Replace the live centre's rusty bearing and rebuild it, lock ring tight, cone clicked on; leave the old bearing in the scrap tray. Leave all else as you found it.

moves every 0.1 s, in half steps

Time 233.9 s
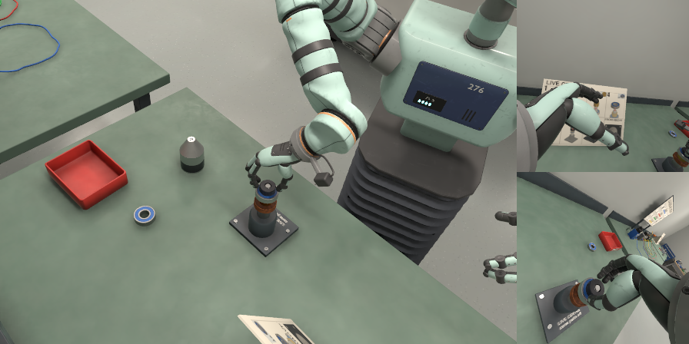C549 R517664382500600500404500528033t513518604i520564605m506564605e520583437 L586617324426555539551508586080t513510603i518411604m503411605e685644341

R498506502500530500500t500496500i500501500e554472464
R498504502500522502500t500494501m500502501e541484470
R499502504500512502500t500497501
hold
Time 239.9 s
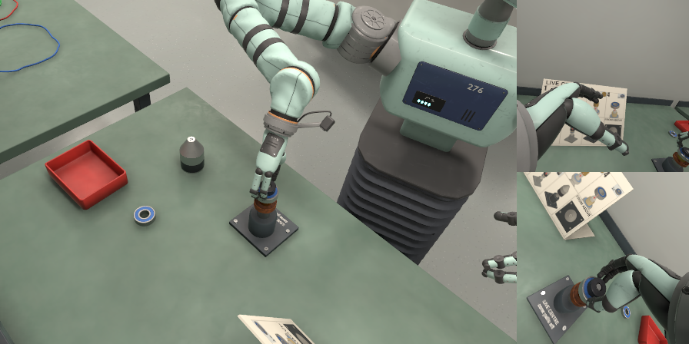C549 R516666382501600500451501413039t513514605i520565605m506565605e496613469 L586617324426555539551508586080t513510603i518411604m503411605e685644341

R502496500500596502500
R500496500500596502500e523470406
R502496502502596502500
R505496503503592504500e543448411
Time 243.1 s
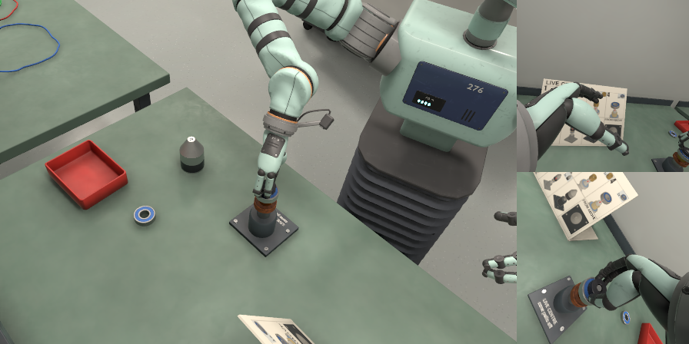C549 R516666382500600501466501406024t513520604i520556605m505557605e501599471 L586617324426555539551508586080t513510603i518411604m503411605e685644341

R500496502498406498500
R498498502498408498500
R498498502500408498500
R498496502500406500500
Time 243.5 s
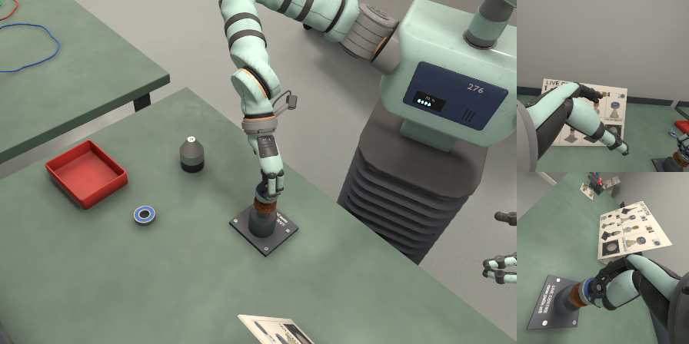C549 R516666382499600501536501407024t514521604i521557605m505557605e499604474 L586617324426555539551508586080t513510603i518411604m503411605e685644341

R500498500500404498500
R500498500500406498500
R500496502500412498500t499519495i498488497
R502496502500418498500e490558435
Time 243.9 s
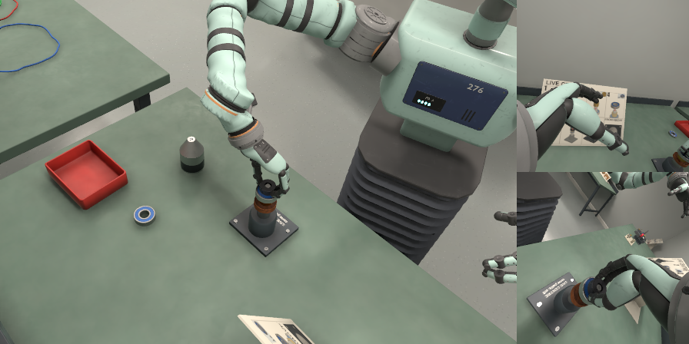C549 R516665382499600500588501452024t514521604i521557606m505558605e497609463 L586617324426555539551508586080t513510603i518411604m503411605e685644341

R502496500500434498500e489586449
R500498502500454500500e492584459
R502498502500474500500
Rt498517495
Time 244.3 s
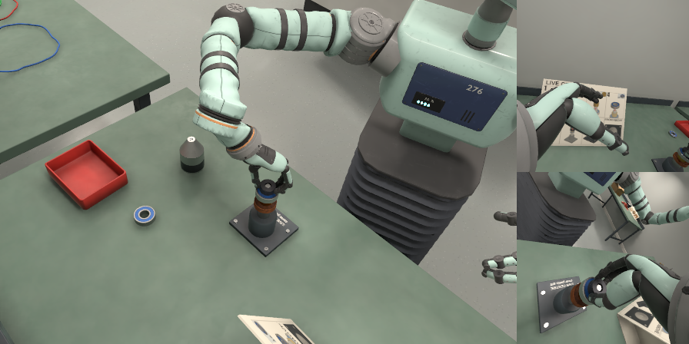C549 R516665382500600499599500487024t513521605i521557606m505557605e496624455 L586617324426555539551508586080t513510603i518411604m503411605e685644341

Ri498489497m501492497
Rt498516495
Rt499513497i498492498m500494498
R500498500500502500500t500505499i499497499m499497499
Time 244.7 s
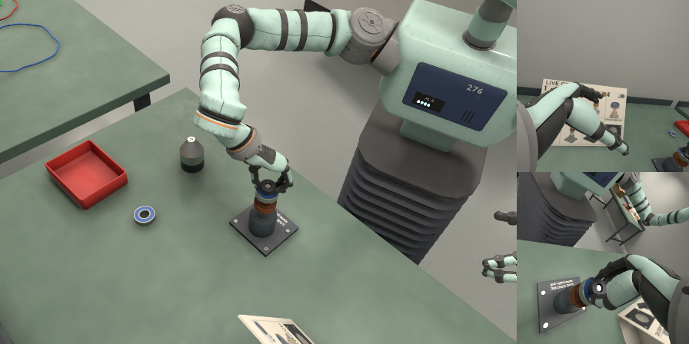C549 R516665382500600500599500487024t512520604i521557606m506558605e496624455 L586617324426555539551508586080t513510603i518411604m503411605e685644341

R500498500500504500500t501500500i500501500m499500500
R500498500500506500500t501499500i500501500m500501500
R502498500500508500500t500498500i500501500m500502500
R502498502500516500500t500498500i500502500m500502500
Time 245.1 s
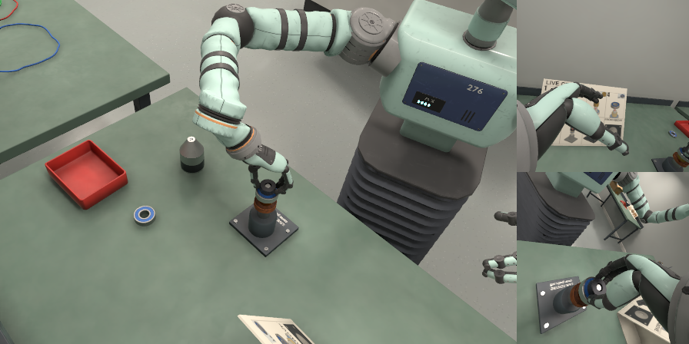C549 R516666382500600500599500483028t513518605i521559606m505559605e496624456 L586617324426555539551508586080t513510603i518411604m503411605e685644341

R500496502500528500500t500495500i500505500m500505500
R501496504500548500500t500495500i499507499
R503496504500568500500t500497500i499504500
R502496502500582500500
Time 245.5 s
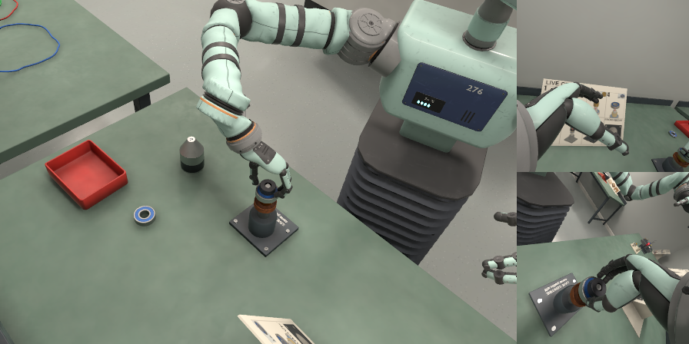C549 R516666382500600500586500449038t513514605i520565605m505564606e495622464 L586617324426555539551508585080t513510603i518411604m503411605e685644341

R502496502500592500500
R502498502498596500500i500499500
R502496502498596500500
R502496502498594500500
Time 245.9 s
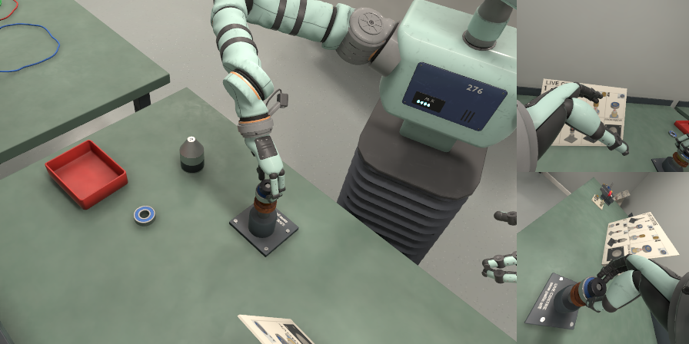C549 R516666382500600501532501405038t513513605i520565606m505564606e496616475 L586617324426555539551508586080t513510603i518411604m503411605e685644341

R502496502498594500500
R502496500498596500500
R500496500498596500500
R500496500500596502500t500501500
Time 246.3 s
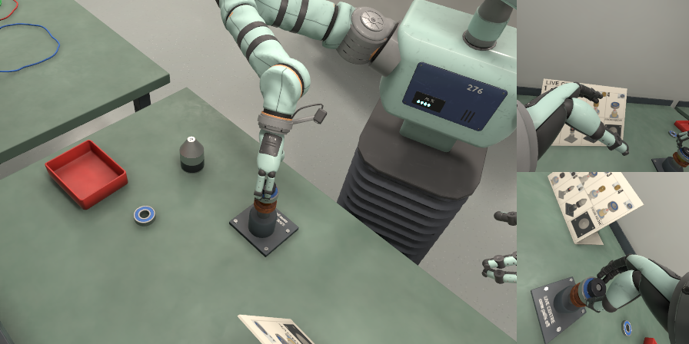C549 R516666382501600500461501408038t513513605i520565606m505564606e496614473 L586617324426555539551508586080t513510603i518411604m503411605e685644341

R502496502500598502500
R502496502500598502500
R500496502500596502500
R500496500503596504500e530460407
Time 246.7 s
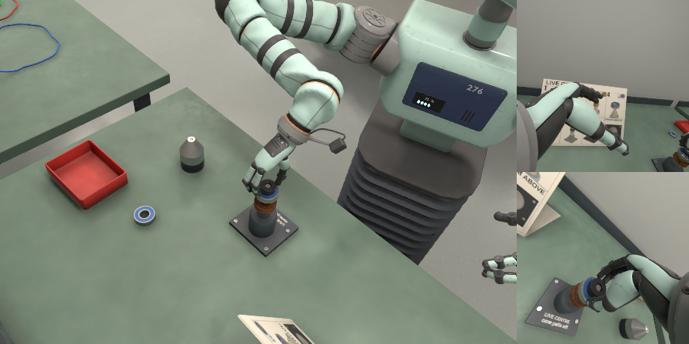C549 R516666382502600499409501458038t513514605i520565606m505564606e498611456 L586617324426555539551508586080t513510603i518411604m503411605e685644341

R502496502503592504500e543442411
R506496501503576504500e564406425
R505498503502558502500e586382437
R499492504502550502500e598390445
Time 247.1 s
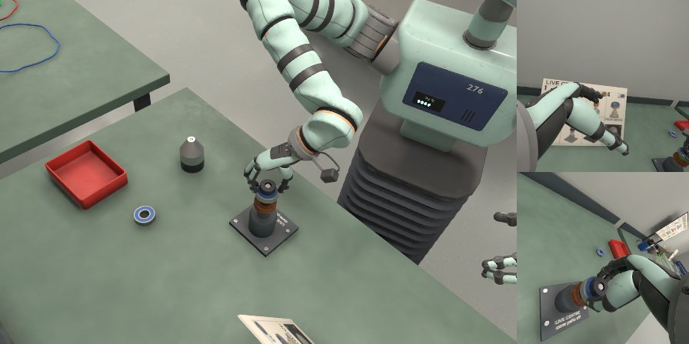C549 R517667382501600500401501515038t513514605i520565606m505565605e511592441 L586617323426555539551508586080t513510603i518411604m503411605e685644341

R496490503500544502500e594418448
R498492502500542502500e581448453
R498492502500530502500e557472465
R500496502500514500500e527492481
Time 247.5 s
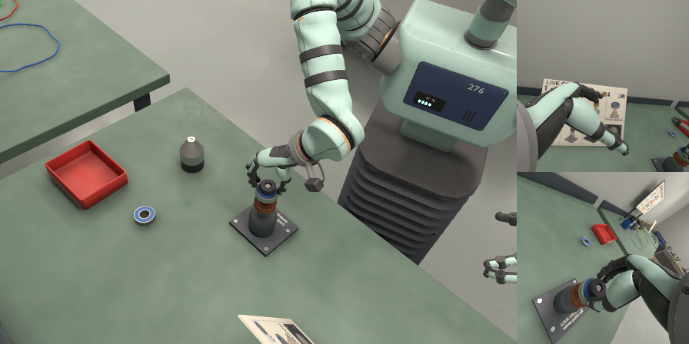C549 R516665382500600500410500543038t513514605i520565606m505565605e528578432 L586617323426555539551508586080t513510603i518411604m503411605e685644341

R500498502
hold
hold
R501496504500498502500t500505500i500493500m501495500
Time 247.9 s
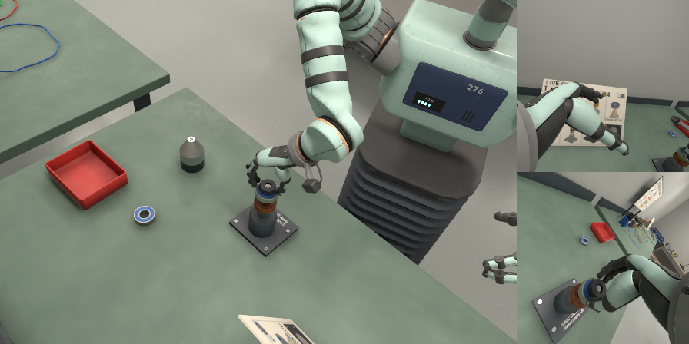C549 R516666382500600500411501545038t513514605i520565606m505565605e529578432 L586617324426555539551508586080t513510603i518411604m503411605e685644341

R500496502500496502500
R500498502500496500500t500505500i500493500m500495500
R500498502500496500500t500502500i500496500m500494500
R500498502500494500500t500505499i500496499m500498499
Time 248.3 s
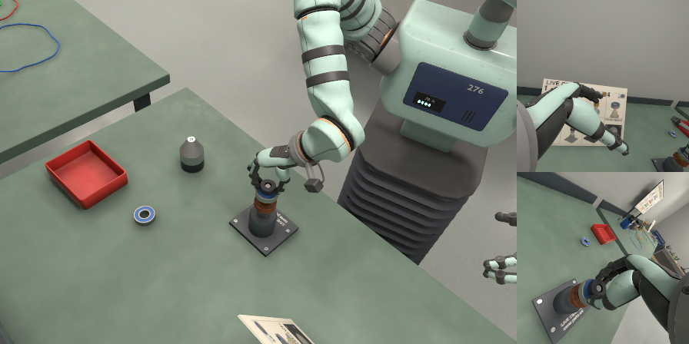C549 R516665382500600500409500542028t513518605i520558606m505559606e529578432 L586617323426555539551508586080t513510603i518411604m503411605e685644341

R501498504500490500500t501510498i499494498m500497498
R501498504500482500500t501515496i499493497m500495497
R500496502500470500500i499493498
R500496502500450500500t500515496i499492498
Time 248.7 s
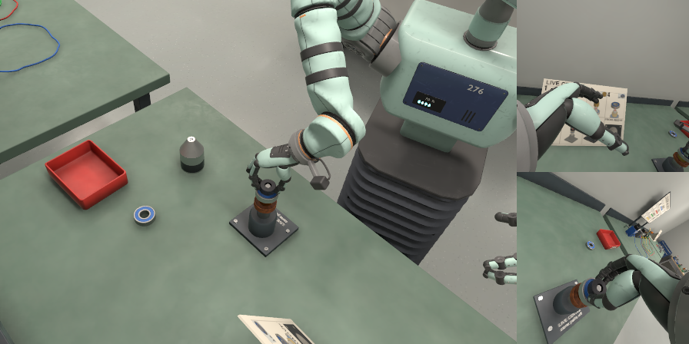C549 R516666382500600500405500532025t514520604i520557605m506558604e526578435 L586617323426555539551508586080t513510603i518411604m503411605e685644341

R499498504500430498500m499494498e438526552
R499496504500416498500t500516496i499491498e420544572
R498498502500408500500t500517495i499490497m500492498e414564583
R498498502498406500500t500518495i499489497
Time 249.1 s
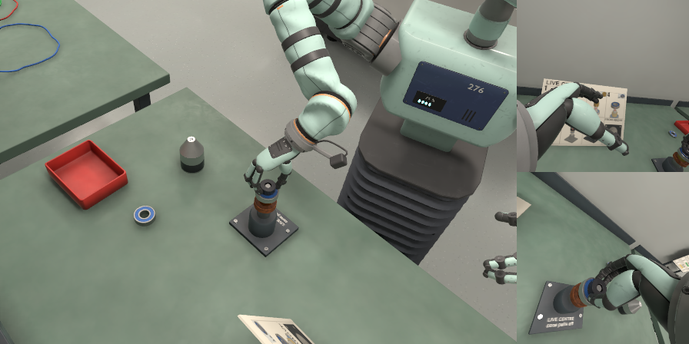C549 R516666382500600501405500468025t514520604i520557605m505558605e511586450 L586617324426555539551508586080t513510603i518411604m503411605e685644341

R498496502498406498500
R500496502500406498500
R500498502500404500500
R501498504498404500500
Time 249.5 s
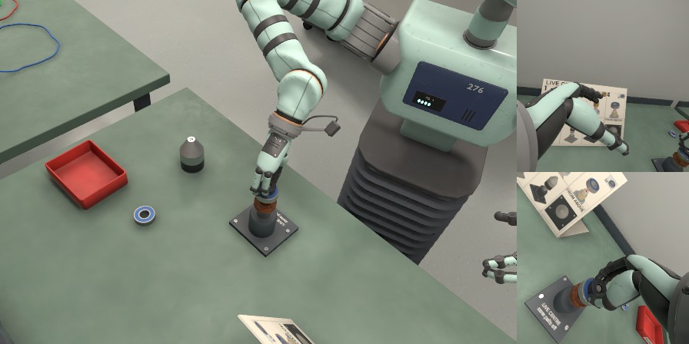C549 R516666382500600501450501414024t513520604i521556605m506557605e502597468 L586617324426555539551508586080t513510603i518411604m503411605e685644341

R501496504498404498500
R500496502500404498500
R498496502500406498500
R498496502500406498500
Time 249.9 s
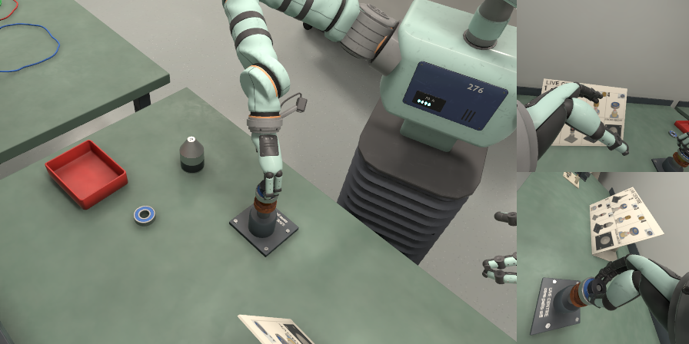C549 R516665382499600501520501402024t514520604i521557605m506558605e500603475 L586617324426555539551508586080t513510603i518411604m503411605e685644341

R500498502500406498500
R500498502500404498500
R500496502500404498500e494522436
R502496500500412498500e495530430
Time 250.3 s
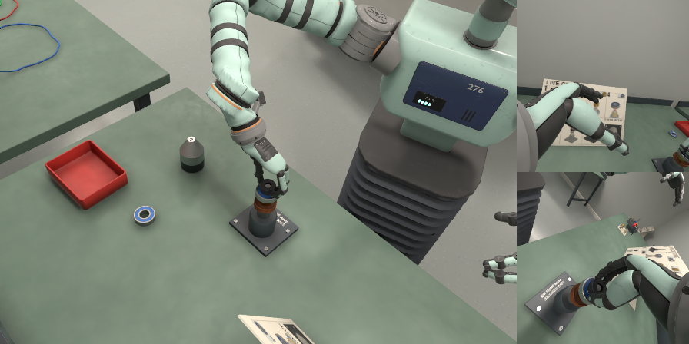C549 R516665382499600500580501440024t514521604i521557605m506558605e498608466 L586617324426555539551508586080t513510603i518411604m503411605e685644341

R502496500502420498500e488566435
R502496502502438498500e488588447
R502496502502456498500e494580458
R502498502500476500500
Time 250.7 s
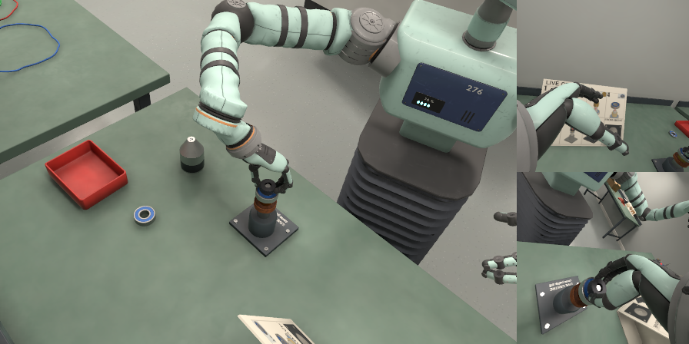C549 R516665382500600500599500484024t514520604i521557605m506558605e496623456 L586617323426555539551508586080t513510603i518411604m503411605e685644341

R502498502
hold
hold
hold
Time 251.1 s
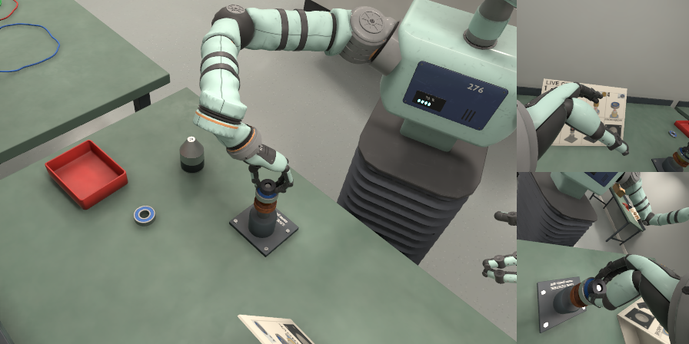C549 R516665382500600500599500487024t513520604i521557605m506558605e496624455 L586617324426555539551508586080t513510603i518411604m503411605e685644341

hold
Rt500509498i499495499m500496499
R502496502500504500500t501500500i500500501m500499500
R500496502500506500500t500499500i500501500m500501500
R500498502500508500500t500499500i500502500m500502500
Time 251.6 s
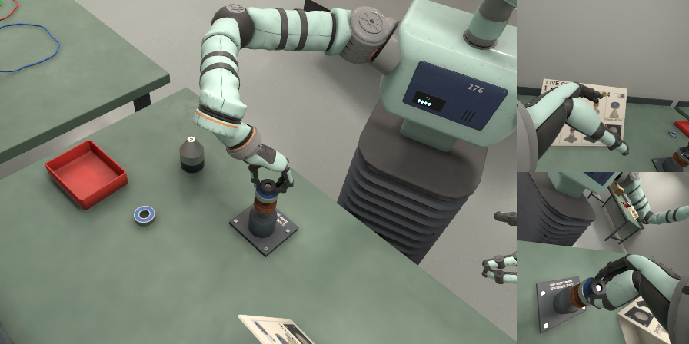C549 R516665382500600500599500485027t514519605i521558606m506559606e496624456 L586617324426555539551508586080t513510603i518411604m503411605e685644341

R502498502500518500500t500498500m500502500
R502496502500530500500t500498500i500503500m500503500
R500496502500550500500t500495500i500506500m500505500
R502498502500570500500t499497500m500503500
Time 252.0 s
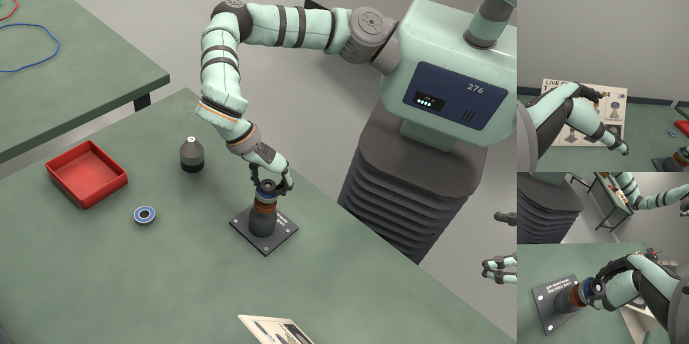C549 R516665382500600500592500461034t513516605i521562606m506563606e495623461 L586617324426555539551508585080t513510603i518411604m503411605e685644341

R502496502500584500500i499503500
R500496502498592500500
R500496502498594500500m499500500
R502496502498596500500
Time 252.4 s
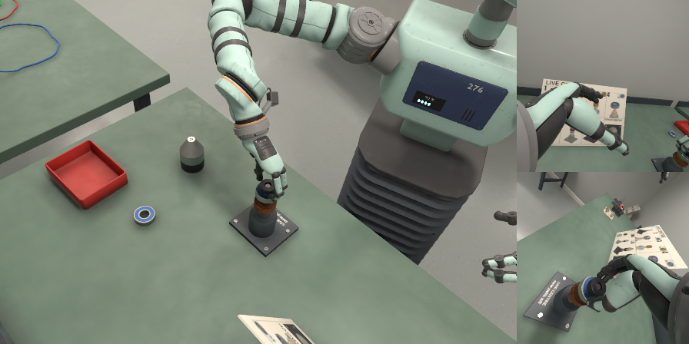C549 R516665382499600501555501416038t513514605i520565606m506564606e495618474 L586617324426555539551508585080t513510603i518411604m503411605e685644341

R502496502498596500500
R502496502498594500500
R502496502498596500500
R502496500498596500500
